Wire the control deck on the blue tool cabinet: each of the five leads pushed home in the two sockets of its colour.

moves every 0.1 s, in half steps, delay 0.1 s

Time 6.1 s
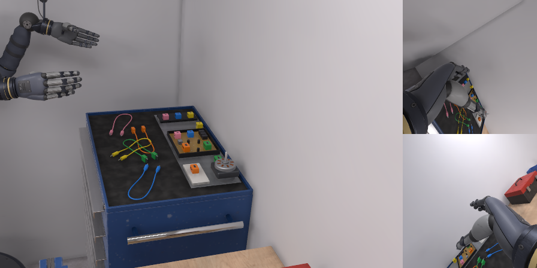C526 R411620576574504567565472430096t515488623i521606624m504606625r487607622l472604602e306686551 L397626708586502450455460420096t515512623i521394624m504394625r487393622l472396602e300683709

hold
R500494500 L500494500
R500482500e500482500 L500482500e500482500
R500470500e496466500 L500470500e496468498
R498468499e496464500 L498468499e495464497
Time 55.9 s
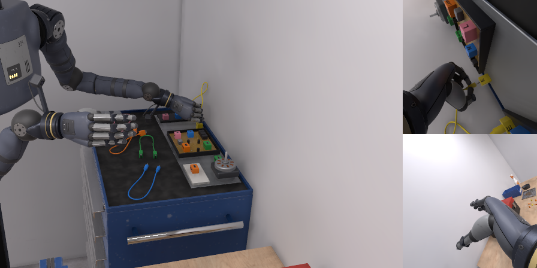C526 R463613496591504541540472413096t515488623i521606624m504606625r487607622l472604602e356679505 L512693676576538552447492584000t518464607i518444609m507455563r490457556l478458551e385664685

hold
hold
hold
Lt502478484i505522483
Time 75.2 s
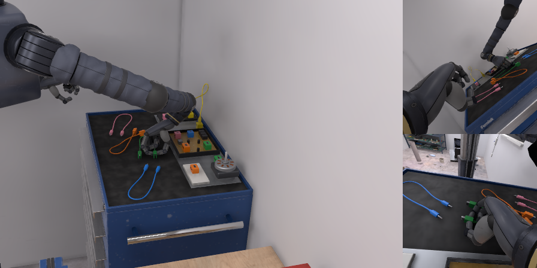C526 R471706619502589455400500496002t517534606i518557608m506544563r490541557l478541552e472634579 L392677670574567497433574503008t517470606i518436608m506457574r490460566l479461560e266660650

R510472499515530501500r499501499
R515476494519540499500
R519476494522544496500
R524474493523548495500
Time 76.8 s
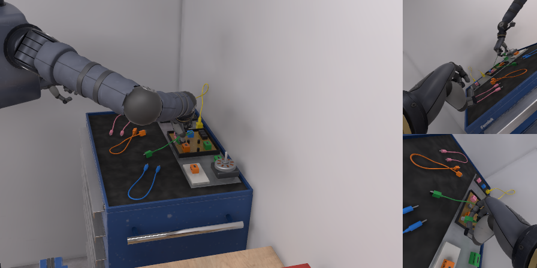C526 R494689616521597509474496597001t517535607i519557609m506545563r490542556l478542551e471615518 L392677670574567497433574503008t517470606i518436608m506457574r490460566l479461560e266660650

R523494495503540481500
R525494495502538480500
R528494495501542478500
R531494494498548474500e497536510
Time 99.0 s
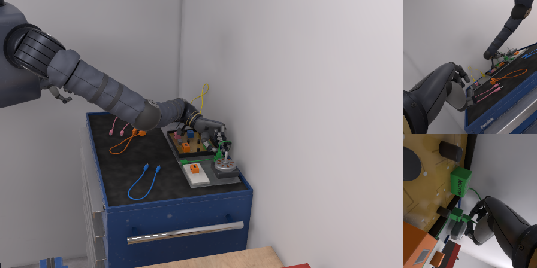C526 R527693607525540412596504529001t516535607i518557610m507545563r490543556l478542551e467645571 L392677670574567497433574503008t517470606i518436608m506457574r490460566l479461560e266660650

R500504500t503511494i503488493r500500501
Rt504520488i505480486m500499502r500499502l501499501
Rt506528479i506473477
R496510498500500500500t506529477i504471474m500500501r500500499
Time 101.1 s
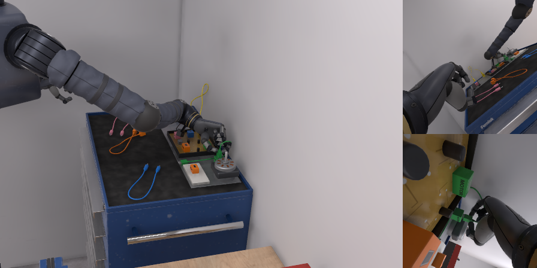C526 R527694607527541413595502530005t512535606i518564610m507545563r490543556l478542551e467646570 L392677670574567497433574503008t517470606i518436608m506457574r490460566l479461560e265660650

R503486495507500495500t504498500i500499498m500498507r500499503l501497504
Rm500500506r500499506l501499505
R500496500t502500500m500500505
Ri500499500r500499505l500500503
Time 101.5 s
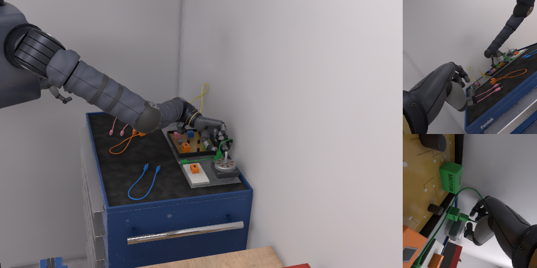C526 R528691606528544414595498530007t516532606i518564608m507543571r490541562l479539556e468645567 L392677670574567497433574503008t517470606i518436608m506457574r490460566l479461560e265660650

Rr500500502
Rt501503501i501496500m500500501r500500502l500500502
Rt501504501i501495500
Ri501495500
Rt500502500i500495500
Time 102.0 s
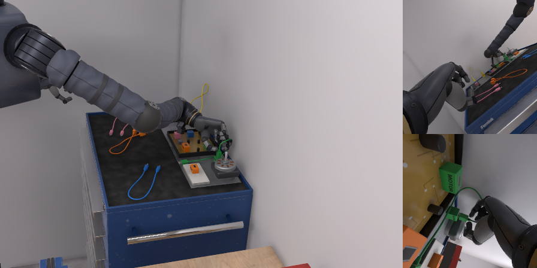C526 R528691606528543414595498530003t517534607i518560608m507543574r490540566l478539559e468645567 L392677670574567497433574503008t517470606i518436608m506457574r490460566l479461560e266660650

R499500502t500502500i500495500
Ri501495500
R500502500t500498499i500499499
Rt501503497i501495497r500500499
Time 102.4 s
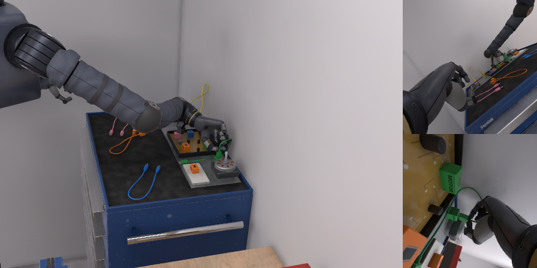C526 R528691606528543414595498530000t518536607i519555609m507543574r490540566l478539559e468645567 L392677670574567497433574503008t517470606i518436608m506457574r490460566l479461560e266660650

Rt501507496i501493496m500500497r500500497l501500497
Rt501510495i502490495
Rt501511494i502490494m500500497r500500497
R500502500i502490494m500500497r500500497l501500498
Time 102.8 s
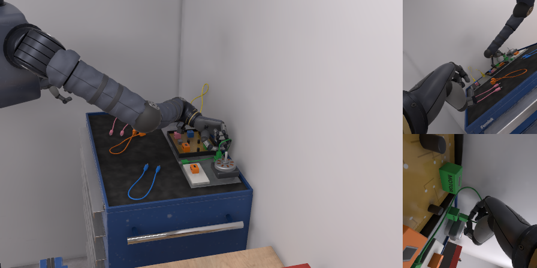C526 R528691606528543414595498530000t518537606i519553607m507543571r490540563l479540557e468645567 L392677670574567497433574503008t517470606i518436608m506457574r490460566l479461560e266660650

Rt501510495m500500497l500500498
Rt501513493i502487492m500500497r500500497l500500498
R500502500t503520487i504481486m500500497l500500498
R503504499t503523484i505479483m500500497r500501497l500501498
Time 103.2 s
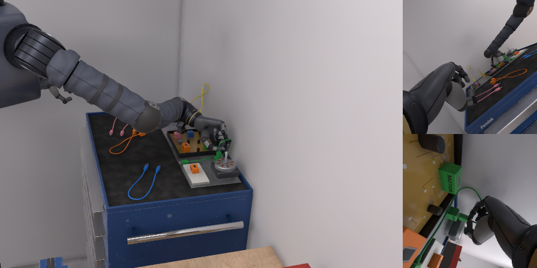C526 R528691606528543414595498530000t518537606i519553608m507543568r490540560l479540555e468645567 L392677670574567497433574503008t517470606i518436608m506457574r490460566l479461560e266660650

R503506499i505478483m500500497l500501498
R500510500500500500500t504523484m500501498l500501498
R497512501i505479483m500501498r499501498
R496516503t504523484m500501499l500501499
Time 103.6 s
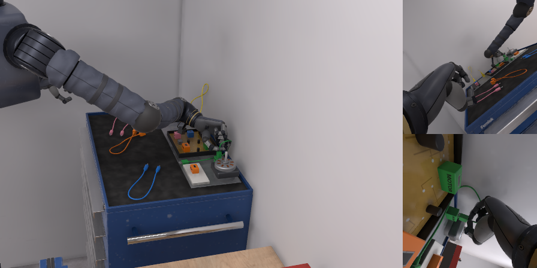C526 R528691606528543414595497530000t517538606i519552608m507543564r490541558l478541552e468645568 L392677670574567497433574504008t517470606i518436608m506457574r490460566l479461560e266660650

R496520503
R496522503m500501499r500502499
hold
hold
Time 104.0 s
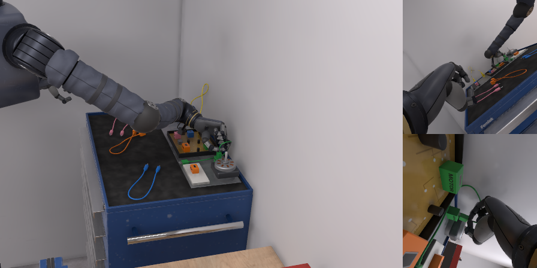C526 R528692606528543414596496529000t517538606i519552608m507545563r490542556l478542551e468646568 L391677670574567497433574504008t517470606i518436608m506457574r490460566l479461560e266660650

R498516504
hold
hold
hold
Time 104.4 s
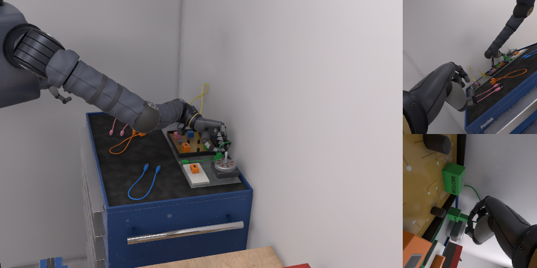C526 R528692606528543414596496529000t517538606i519552608m507545562r490543556l478542551e468646568 L392677670574567497433574503008t517470606i518436608m506457574r490460566l479461560e266660650

R496516503
R495516504
R495518504
R496520503
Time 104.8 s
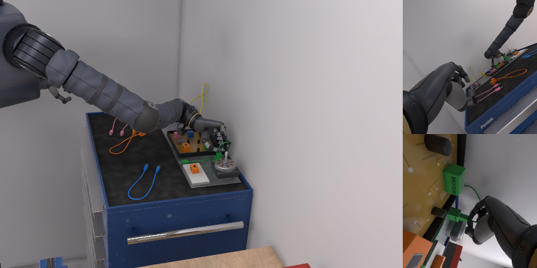C526 R528692606528543414596496529000t517538606i519552608m507545562r490543556l478542551e467646568 L391677670574567497433574503008t517470606i518436608m506457574r490460566l479461560e266660650

R496520503
hold
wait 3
R497514501t504521486i505480485m500500501r500499501
R497508501t502510493i502492493m500499505r500498503l501498502
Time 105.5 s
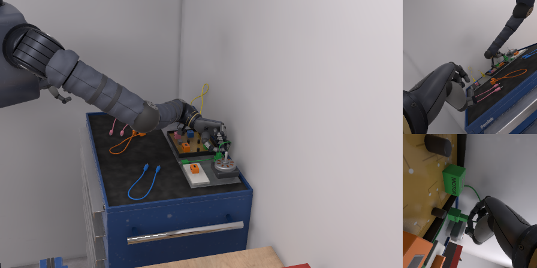C526 R528692606528543414596496529000t517539606i519552608m507545562r490543556l478542551e467646569 L391677670574567497433574504008t517470606i518436608m506457574r490460566l479461560e266660650

R498506499t501497500i499506498m499499509r500497508l501497505
R500502500t501492501i499511500m499499509r500499505l501498507
R500500500t501491502i499511501r500500503
Rt501491501m500500504r500500502
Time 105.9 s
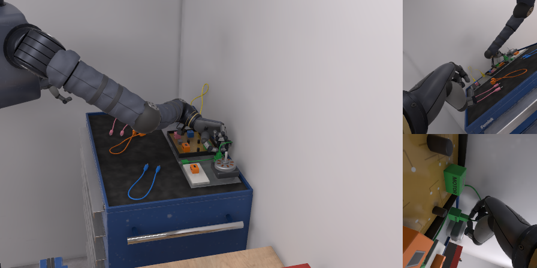C526 R528693606528543414595497530003t517534606i518560607m506544572r490541562l479539557e468646568 L392677670574567497433574503008t517470606i518436608m506457574r490460566l479461560e265660650

Rt500497500m500500504r500500502l500500502
R500498500t500501500r500500502
Ri499501500r500500502
Ri499500500
hold
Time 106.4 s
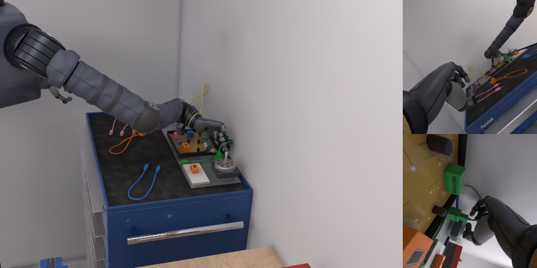C526 R527692606528543414595498530009t518530607i518565608m506543576r490541565l479539560e468646568 L392677670574567497433574503008t517470606i518436608m506457574r490460566l479461560e265660650

Ri500499500m500501500
R501498503t499495500i499505500
R496488516t499494500i499506500m500501499
R488476530502500501500i499507500
R486464531513496505500
R482458524526492512500e516480466
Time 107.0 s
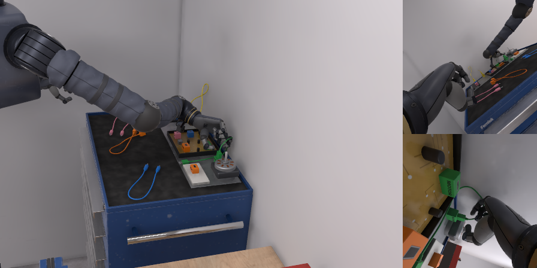C526 R526690609528544414595498530016t517525607i517569608m506544575r490541566l479539560e468645570 L392677670574567497433574504008t517470606i518436608m506457574r490460566l479461560e266660650

R475452509534488516500i499502499m501500500e520478442
R462452498540486519500m500499500e515482422
R449470481545486522500i500499500e505486403
R440490468546486525500i500497500
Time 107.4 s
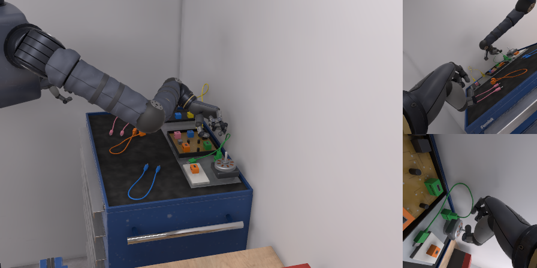C526 R521681613528566430593500538019t517525607i517572607m506544575r490541566l479539560e471641558 L392677670574567497433574503008t517470606i518436608m506457574r490460566l479461560e266660650

R440516463547484527500
R447538464545484531500
R455550469542486532500
R465556476538486530500
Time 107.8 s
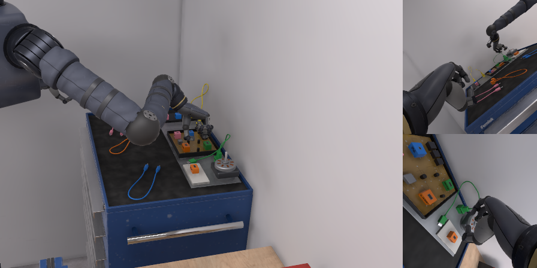C526 R508685607519590460587504550017t517524607i517570607m506543575r490541566l479539560e469638533 L392677670574567497433574503008t517470606i518436608m506457574r490460566l479461560e266660650

R475554484536488526500
R482550488529490522500
R487550491517494514500
R490550493508498507500
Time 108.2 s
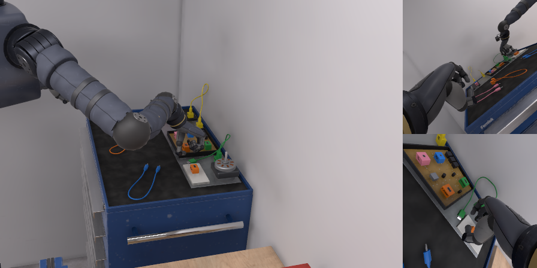C526 R501697603503599485581507559017t517525607i517570607m506543575r490541566l479539560e464632518 L392677670574567497433574503008t517470606i518436608m506457574r490460566l479461560e266660650

R493542496
R495530497
R490518497
R481516497i499501503
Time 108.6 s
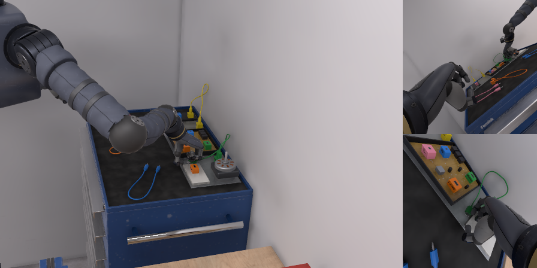C526 R500704603501599490580506560016t517525607i517568606m506543575r490541566l479539560e462634517 L392677670574567497433574503008t517470606i518436608m506457574r490460566l479461560e266660650

R473516495
R468516492i499501503
R466516491i499501503
R468514492
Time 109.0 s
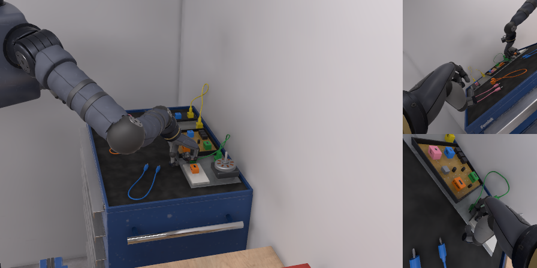C526 R496705602501600490580505560017t517525607i517569607m506543575r490541566l479539560e462634515 L392677670574567497433574503008t517470606i518436608m506457574r490460566l479461560e266660650

R467512494
R467510494i500499501
R477504497i500499500
R479500498i500500499
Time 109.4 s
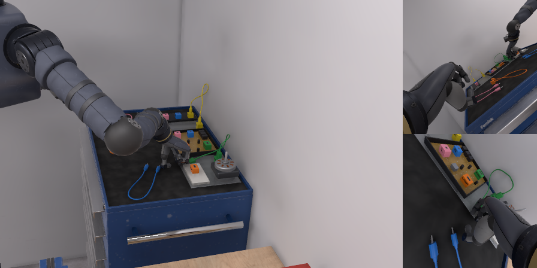C526 R489706601500599489580506560017t517525607i517570609m506543575r490541566l479539560e460634514 L392677670574567497433574503008t517470606i518436608m506457574r490460566l479461560e266660650

R479500498e502494496
R480500496i500500499
R483502498
R487500500
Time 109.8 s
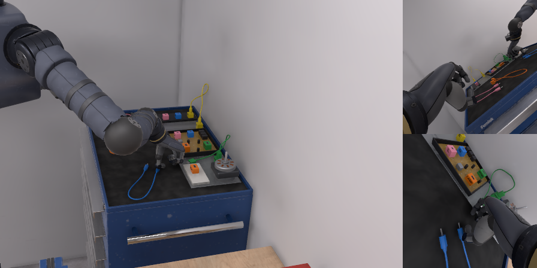C526 R484707600500599489580507560017t517525607i517570608m506543575r490541566l479539560e460634513 L392677670574567497433574503008t517470606i518436608m506457574r490460566l479461560e266660650

R494488499
R503474499
R506462501
R506456501
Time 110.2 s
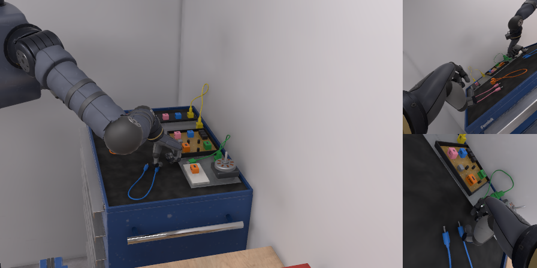C526 R483704600500599489580507560017t517525607i517570608m506543575r490541566l479539560e461632512 L392677670574567497433574503008t517470606i518436608m506457574r490460566l479461560e266660650

R506462501
R506470501
R502482501
R500490500
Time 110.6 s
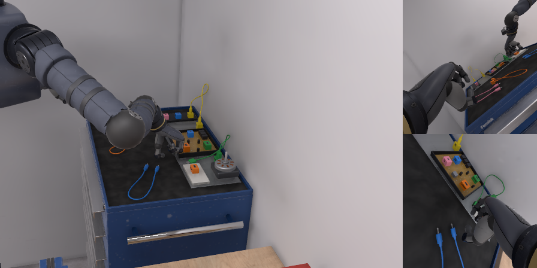C526 R484696600500599489580507560017t517525607i517570608m506543575r490541566l479539560e462628511 L392677670574567497433574503008t517470606i518436608m506457574r490460566l479461560e266660650

hold
R502498501
hold
hold
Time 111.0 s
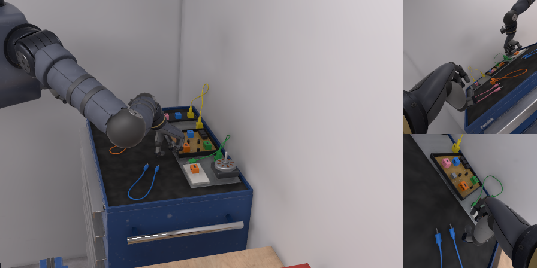C526 R484694600500599489580507560017t517525607i517570608m506543575r490541566l479539560e462627511 L392677670574567497433574503008t517470606i518436608m506457574r490460566l479461560e266660650

hold
hold
hold
hold
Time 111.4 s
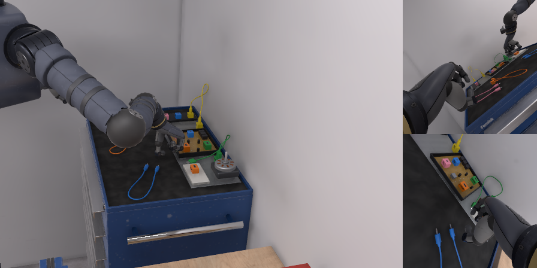C526 R485694600500599489580507560017t517525607i517570608m506543575r490541566l479539560e462627511 L392677670574567497433574503008t517470606i518436608m506457574r490460566l479461560e266660650

R517500502498502504500
R535500507496504507500
R550504513495506509500
R560508515493508510500
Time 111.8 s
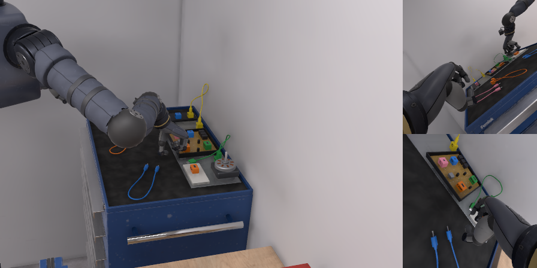C526 R488694601497599487581510559017t517525607i517570608m506543575r490541566l479539560e463629513 L392677670574567497433574503008t517470606i518436608m506457574r490460566l479461560e266660650

R563516514492508511500
R560526515492508511500
R544534510
R526536507
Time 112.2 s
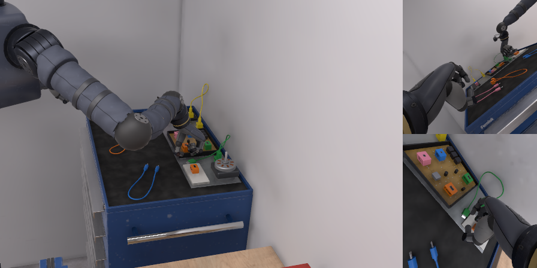C526 R501698604488598482583520553017t517525607i517570608m506543575r490541566l479539560e465635522 L392677670574567497433574503008t517470606i518436608m506457574r490460566l479461560e266660650

R511532501
R503524499
R490514497
R482504495
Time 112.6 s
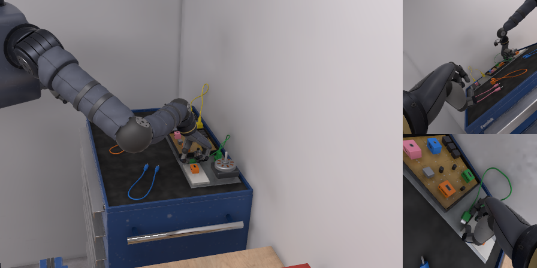C526 R505705605487597481583521552017t517525607i517570608m506543575r490541566l479539560e465639525 L392677670574567497433574503008t517470606i518436608m506457574r490460566l479461560e266660650

R476498494
R470498493
R469500490
R469500490
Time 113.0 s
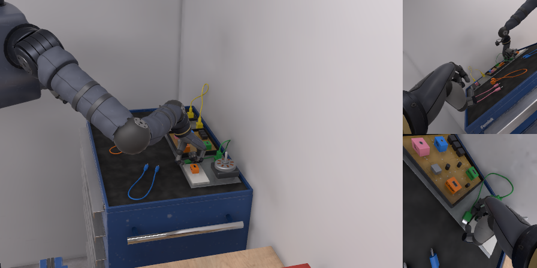C526 R500706604488597481583521552017t517525607i517570608m506543575r490541566l479539560e464638523 L392677670574567497433574503008t517470606i518436608m506457574r490460566l479461560e266660650

R466500491
R466500491
R468500492
R468500492
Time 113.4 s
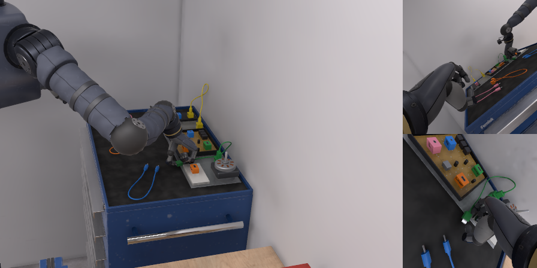C526 R493706601488598482583520552017t517525607i517570608m506543575r490541566l479539560e463637519 L392677670574567497433574503008t517470606i518436608m506457574r490460566l479461560e266660650

R471502491
R476502494
R481502494
R484500496
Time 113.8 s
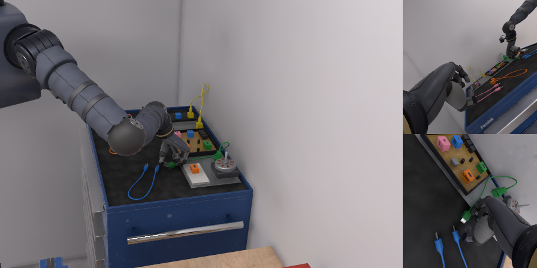C526 R486706600488598482583520552017t517525607i517570608m506543575r490541566l479539560e462636517 L392677670574567497433574503008t517470606i518436608m506457574r490460566l479461560e266660650

R492490498
R500480500e508484498
R504468502
R506460501
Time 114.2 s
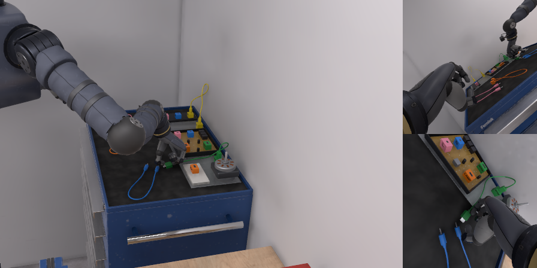C526 R484704599488597481583520552017t517525607i517570608m506543575r490541566l479539560e462634516 L392677670574567497433574503008t517470606i518436608m506457574r490460566l479461560e266660650

R506464501
R504472502
R502484501
R502490501
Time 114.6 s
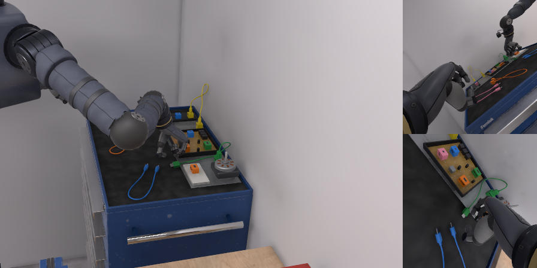C526 R485696599487597482583521552017t517525607i517570608m506543575r490541566l479539560e464631515 L392677670574567497433574503008t517470606i518436608m506457574r490460566l479461560e266660650

hold
hold
hold
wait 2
R502496501506488501500
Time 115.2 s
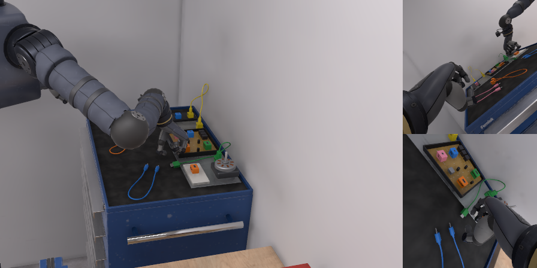C526 R486695599488597481583521552017t517525607i517570608m506543575r490541566l479539560e464630515 L392677670574567497433574503008t517470606i518436608m506457574r490460566l479461560e266660650

R504492502512474502500
R505494503515466501500
R507498504517460502500
R511500506519456506500
